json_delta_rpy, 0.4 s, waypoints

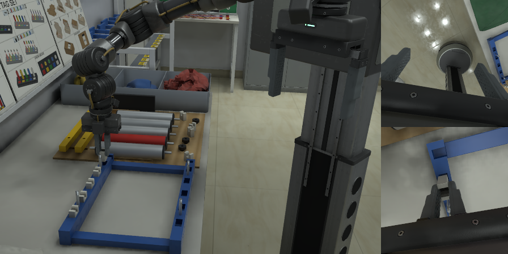R 460 -456 86, 0 0 -100, -67 75 0, 15. L 565 288 491, 0 0 -100, 0 -100 0, 110. Base. Camera 1098 598 691, -64 -66 -39, -73 68 3

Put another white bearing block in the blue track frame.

{"right": {"position": {"x": 1.7, "y": 1.5, "z": -1.6}, "rotation": {"roll": -0.1, "pitch": -0.2, "yaw": 0.1}, "grip": 0.00}, "left": {"position": {"x": -0.7, "y": -0.5, "z": 0.4}}, "base": {"forward": 0.0, "left": -0.1, "turn_left": 0.0}}
